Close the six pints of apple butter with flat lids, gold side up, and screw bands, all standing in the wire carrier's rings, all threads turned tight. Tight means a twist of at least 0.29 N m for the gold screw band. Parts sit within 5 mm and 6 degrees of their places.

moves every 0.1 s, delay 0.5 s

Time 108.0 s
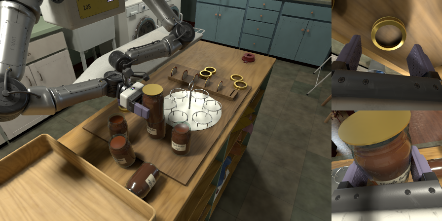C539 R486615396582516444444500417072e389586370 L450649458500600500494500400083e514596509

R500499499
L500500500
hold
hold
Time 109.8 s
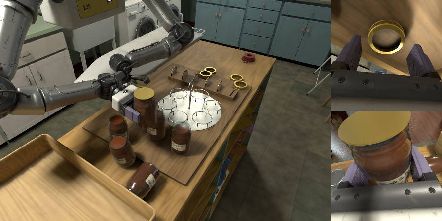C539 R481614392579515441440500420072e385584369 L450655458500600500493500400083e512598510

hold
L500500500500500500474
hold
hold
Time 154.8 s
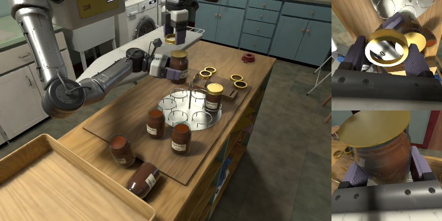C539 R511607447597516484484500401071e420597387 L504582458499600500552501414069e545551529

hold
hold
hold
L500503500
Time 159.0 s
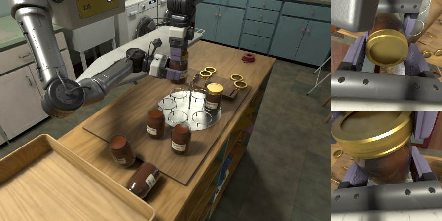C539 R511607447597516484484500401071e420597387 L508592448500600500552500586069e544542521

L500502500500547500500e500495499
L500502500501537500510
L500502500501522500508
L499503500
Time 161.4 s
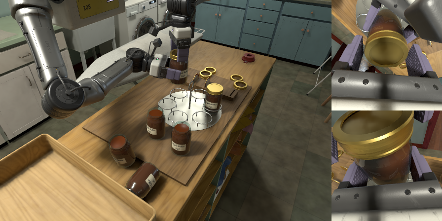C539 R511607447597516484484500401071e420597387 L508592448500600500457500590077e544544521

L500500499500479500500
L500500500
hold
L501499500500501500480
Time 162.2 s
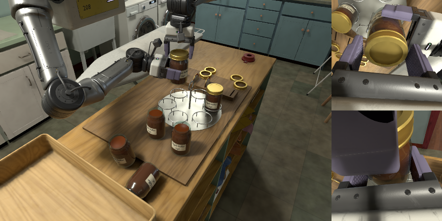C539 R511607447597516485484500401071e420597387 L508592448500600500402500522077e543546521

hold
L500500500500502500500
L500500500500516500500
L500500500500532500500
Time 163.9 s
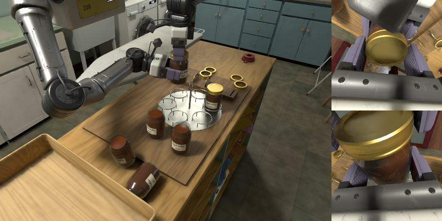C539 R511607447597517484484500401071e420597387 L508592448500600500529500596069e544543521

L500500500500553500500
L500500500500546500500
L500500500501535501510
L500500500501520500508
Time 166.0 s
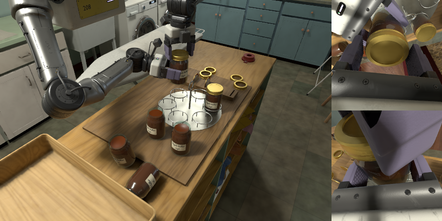C539 R511607447597516484484500401071e420597387 L508592448500600500582500557077e544542521

L500500500500444500500
L500500500500443500500
L500500500500443500500
L501500500500444500500e499503499
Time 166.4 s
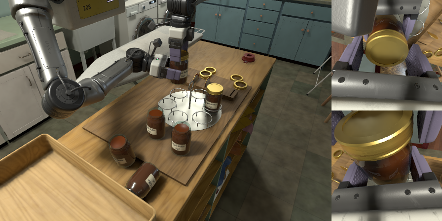C539 R511607447597516485484500401071e420597387 L508592448500600500515500599077e544543521

L501500500500444500500
L501500500500443500500
L500500500500443501500
L500500500500443501500e499503499
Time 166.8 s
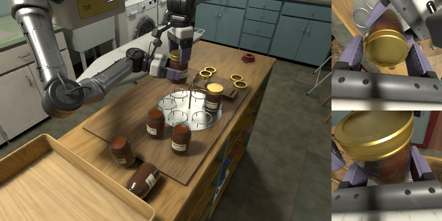C539 R511607447597516484484500401071e420597387 L508592448500600500447500585077e544545521

L501500499501443500500
L501500500501444500500
L500500500500444500500
L500500501500443500500
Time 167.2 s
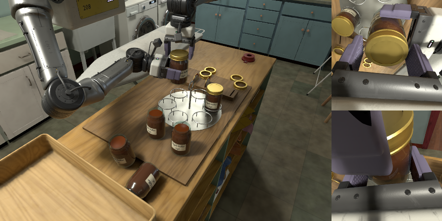C539 R511607447597516484484500401071e420597387 L508592448500600500402500520077e543547522

L500500500500443500500
L500500500500443500500e499505500
L500500500500443500500
L500500500500443500500
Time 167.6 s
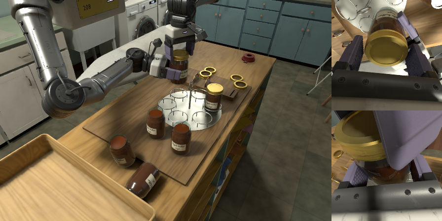C539 R511607447597516484484500401071e420597387 L508592448500600500424500435077e543550522

L500500500500445500500
L500499500500453500500
L501500500500463500500e499503500
L501500500500478500500
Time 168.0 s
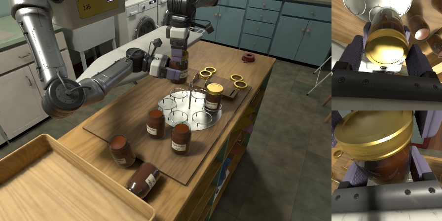C539 R511607447597516484484500401071e420597387 L508592448500600500496500400077e542553522

hold
L500500500
L500500500500500500480
hold
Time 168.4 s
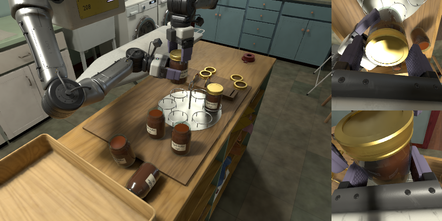C539 R511607447597516484484500401071e420597387 L508592448500600500563500422077e542556522

hold
hold
hold
hold
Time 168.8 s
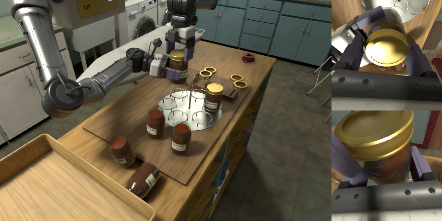C539 R511607447597516484484500401071e420597387 L508592448500600500573500431077e542556522

L500500500500503500500
L500500500500517500500
L500500500500532500500
L500500500500544500500
L500500499500551500500
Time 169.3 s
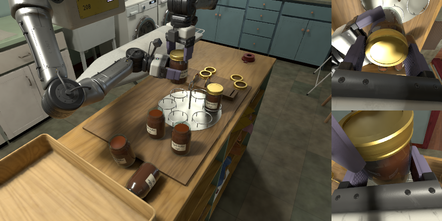C539 R511607447597516484484500401071e420597387 L508592448500600500573500431069e542556522

L500500499500554500500e502491499
L500500499500555500500
L500500500500555500500
L500500500500555500500
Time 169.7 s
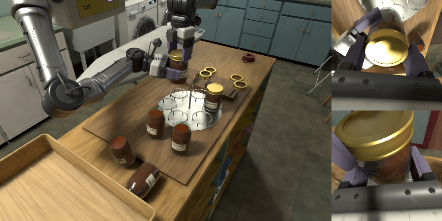C539 R511607447597516484484500401071e420597387 L508592448500600500549500413069e542554522

L500500500500554500500
L500500500500556500500e501491499
L500500501500559500500
L500500500500558500500
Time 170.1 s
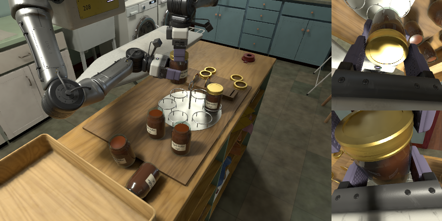C539 R511607447597516484484500401071e420598387 L508592448500600500484500401069e543552522

L500500500500558500500
L500500500500556500500
L500500500500546500500
L500500500500532500500
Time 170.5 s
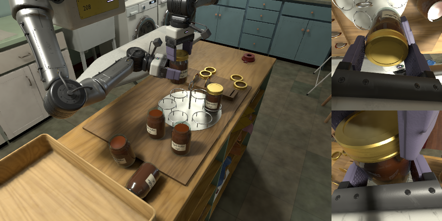C539 R511607447597516482482500402071e421598388 L508592448500600500421500439070e543550522

L500500500500518500500
R500498502500495499500 L500500500500509500500
hold
hold
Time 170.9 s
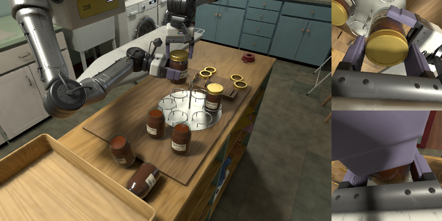C539 R511607447597516482482499402071e421598387 L508592447500600500401500512070e543547521

R500500501500498500516
hold
hold
R500500499
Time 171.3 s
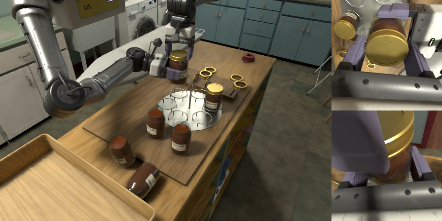C539 R511607447597516483483500402071e420598387 L508592448500600500408500538070e543547521

hold
hold
R499501499 L501498499
R495501494501501500500 L502501495500498500500
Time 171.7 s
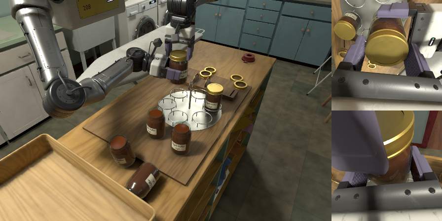C539 R511607447597516484483500401082e420598387 L508593448500600500408500540070e543547521

R489502488501502499500 L503505489500496500500
R478504477502504499500 L505511478500491500500
R468505468503506500500 L509517469500487500500e491506476
R462506461503508500500 L514523465500484500500
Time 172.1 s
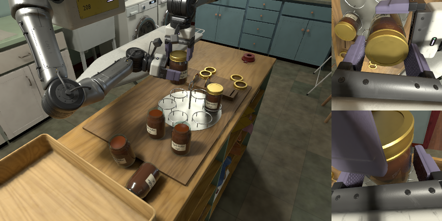C539 R511607447598516485485500401087e420597386 L508593448500600500408500540070e543547521

R459506458503508499500e453489480 L519526467500482500500
R458507458504508499500e451485480 L527528478500481500500
R458506457504509499500e450482482 L534528490500480499500
R459506457504509499500e450480485 L540528501500480499500
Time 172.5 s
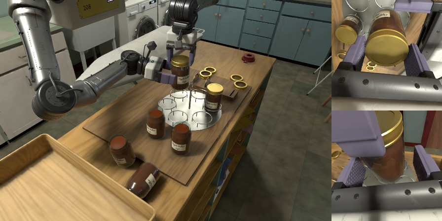C539 R504608441597516481481502402087e414597384 L510597441500600500405500532070e542549518

R459506457503509498500e451477487 L539527508500481500500
R458507457503508498500e452474489 L530526508499482500500
R457506457503508498500e454471491 L520522506500484500500
R457506457503509498500e458470493 L509516503500489500500
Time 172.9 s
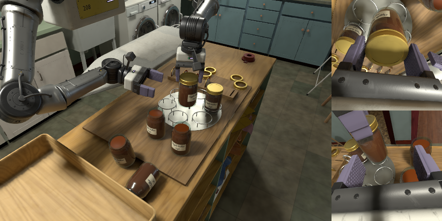C539 R485611421594516469468508406087e390591374 L521610430500600500400500503070e537556510

R458506457503509498500 L504509500500494500500
R461506460503508498500 L501503500500497500500
R464506463503507499500
R474505473502505499500
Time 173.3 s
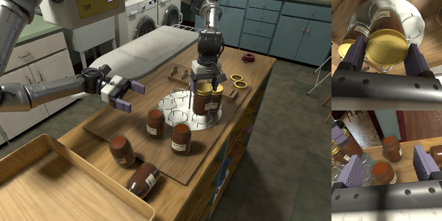C539 R467613403590516459457514411087e369580369 L533622433500600500403500478070e537561513

R484502483501504499500
R493501492
hold
hold
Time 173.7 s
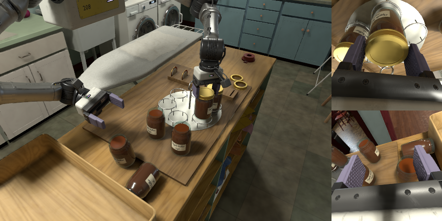C539 R451616387585516450448519417087e355567367 L534625433500600500404500472070e537563513

hold
hold
hold
L501496499
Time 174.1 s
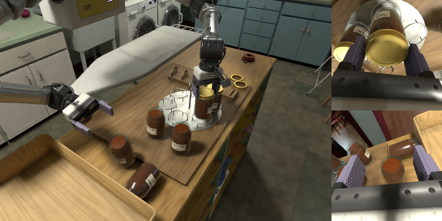C539 R446616382584516447445520419087e352564367 L534625433500600500404500472070e537563513

hold
L500496499
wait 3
L501501500
L501504500
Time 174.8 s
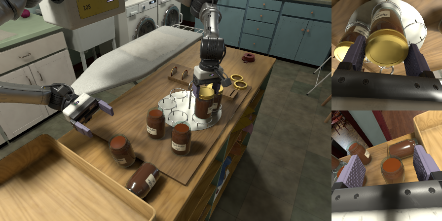C539 R446616382584516447445520419087e352564367 L534624433500600500404500472070e537563513

L501510500
L500514500
L500516500
L500515500
L501509500
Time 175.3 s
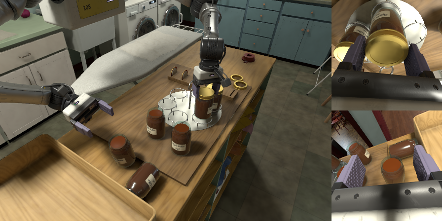C539 R446616382584516447445520419087e352564367 L534625433500600500404500472070e537563513

L501504500
hold
hold
L500499500
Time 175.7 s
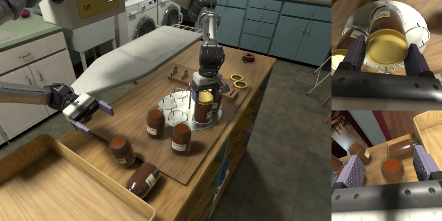C539 R446616382584516447445520419087e352564367 L534632433499600500404499472070e535567513

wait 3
L500500500
hold
hold
L499500500500500500510
L499500500500500500509
hold
L500500500
hold
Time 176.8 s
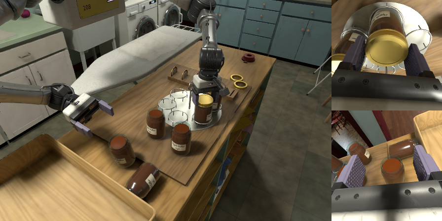C539 R446616382584516447445520419087e352564367 L534634433500600500404500472070e535568512

hold
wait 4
L500498500
L500492501
L501484506500499500500
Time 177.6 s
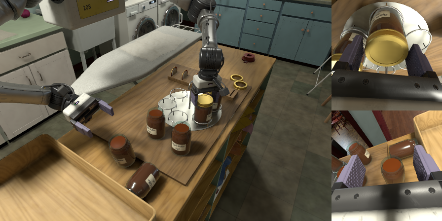C539 R446616382584516447445520419087e352564367 L534634433500600500404500472079e535568512

L503475514500497500500
L505470525500493500500e515484527
L507469537500490500500e518481539
L509471546500488500500
L509472551500488500500
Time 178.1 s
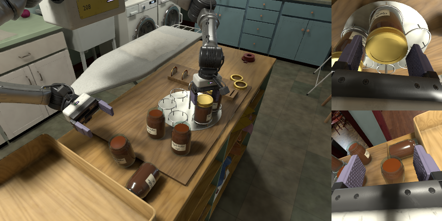C539 R446616382584516447445520419087e352564367 L534631434500600500404500471079e536566514

L509476552501487500500
L509485551501487500500
L509499549500487500500
L508516547500487501500
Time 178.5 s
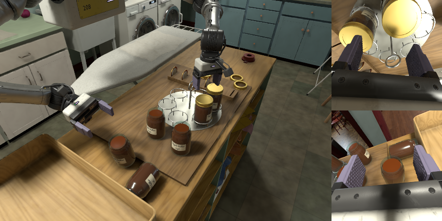C539 R446616382584516447445520419087e352564367 L537618448500600499409500459079e542560529

L508528545500487501500e494506542
L507535544501487500500
L508538544501487500500
L507540544500487500500
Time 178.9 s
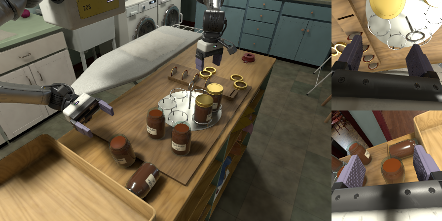C539 R447616382584516447445520419087e352564367 L540611466501600500416500445079e545556545

L507538540500488500500
L506535533500488500500
L504527521500490500500
L502518511500494500500
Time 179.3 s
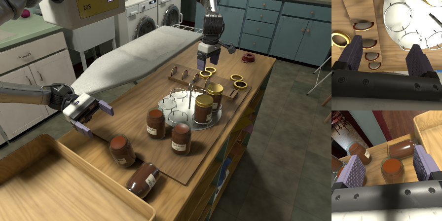C539 R447616382584516447445520419087e352564367 L543625487500600500430500429079e541560567

L501510504500497500500
hold
hold
hold
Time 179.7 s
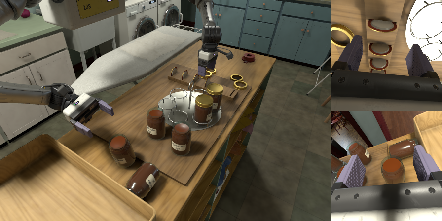C539 R446616382584516447445520419087e352564367 L546639501500600500443500418079e537564577

hold
R502506500
R505513500
R509525500
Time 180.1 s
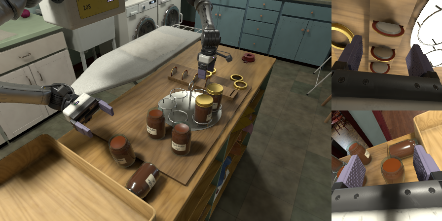C539 R446616382584516447445520419087e352564367 L546642502500600500445500417079e536565577

R512535500
R515544500e522531506 L501504500
R517547500e525533508 L501509500
R518545499e524531509 L500517500
R516540499500500500500 L500523500
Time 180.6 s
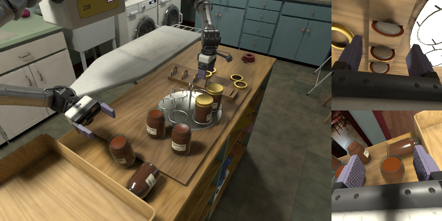C539 R448622382584515447445520419087e354568368 L546642502500600500445500417079e536565577

R513530498 L500524499e500508491
R511520497 L500520499
R509511497500500500500 L501513499
R505506498 L500508500
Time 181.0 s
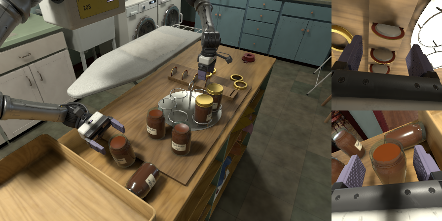C539 R454638382584515447445520419087e361578370 L546644502500600500445500417079e536566577

R502503499
hold
hold
R499500500500500500472 L500500501500500500472
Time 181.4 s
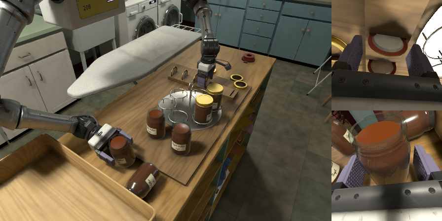C539 R460650381584515447445520419087e369588374 L546654502500600500445500417079e536570573

hold
R500500500
hold
hold
hold
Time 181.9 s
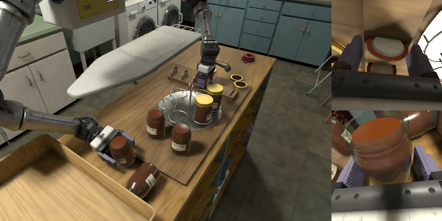C539 R461650380584515447445520419087e370589374 L546655501500600500445500417079e536570573

hold
hold
hold
hold
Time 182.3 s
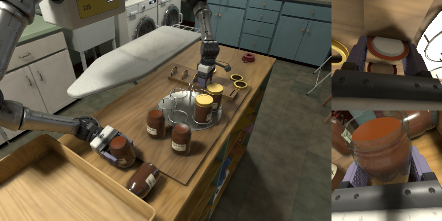C539 R461650381584515447445520419071e370589374 L546655502500600500445500417063e536570573

L500501499
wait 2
R500496500 L500498500
R500492500 L500493500
R502482502499499500500 L500485499500499500500
R506472506499498500500 L500477498499498502500
R511461512498497500500 L499471498497495505500
R515455517498495501500 L498468498494492508500
R518451522497493501500e504485490 L495467493493490511500
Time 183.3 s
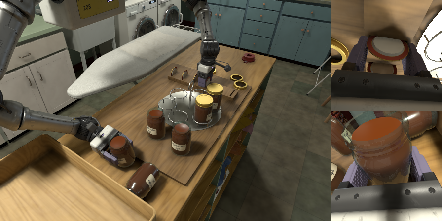C539 R461650381584515447445520419071e369588374 L546654502500600500445500417062e536570574

R519450525497493501500e507486490 L493467488492489514500
R522452527497493501500 L491469482493488515500
R524457530497492501500 L489470480493487515500
R528468535497492501500 L487471477494488516500
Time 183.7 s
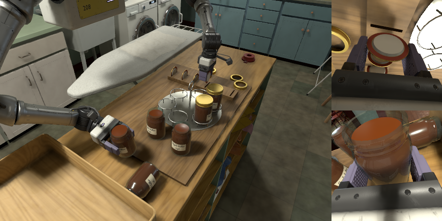C539 R464635385586515451449518416071e368583371 L545643501494600495451493413062e536565578

R531477540497492501500 L487471477494489516500
R534486545497492500500e542520508 L488471477494489516500
R536491547497492500500e547522512 L488470477495489517500
R537494548496492501500e549522516 L487470477496489518500
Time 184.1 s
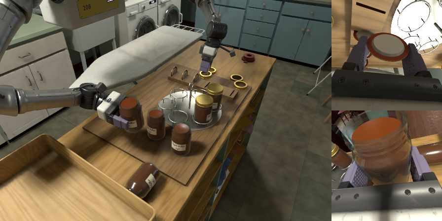C539 R473616397590516459457513410071e372579368 L542629495476595482469475408062e537562580

R537494548496493501500e549521519 L487470477496490518500
R536494548497493500500e549517521 L488470477496490517500
R536494548497492500500e548514522 L488470478497490518500
R533494543497493500500e544510521 L488470477498491519500
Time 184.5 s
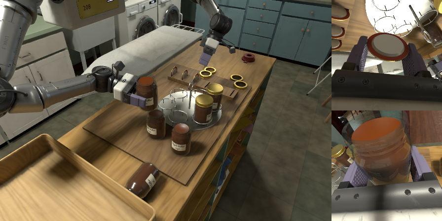C539 R486610415594515469468508406071e388587371 L536617485458586470492463407062e537562577

R528495537498494501500 L488470477498492519500e503502489
R520496526498496500500 L487470477498492519500e503500489
R512497516499497500500 L488469478498493519500
R505498507 L488469478499494519500
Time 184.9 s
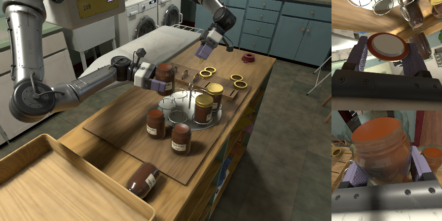C539 R502608435596515478478503403071e408595379 L531604476444571459515460410062e538562574

L488470478499494519500
L487474478500494520500
L485480479500495521500
L482489481500496520500
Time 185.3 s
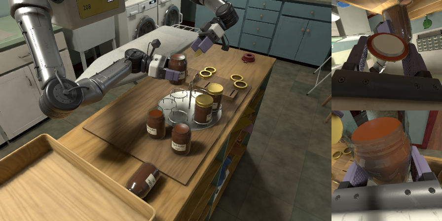C539 R510607446598515484483500401071e419596385 L527593468433556451534464413062e539563570

L479496482500497520500
L477502483500498520500
L478504483500498519500
R500499500 L481506485500499516500e487530488
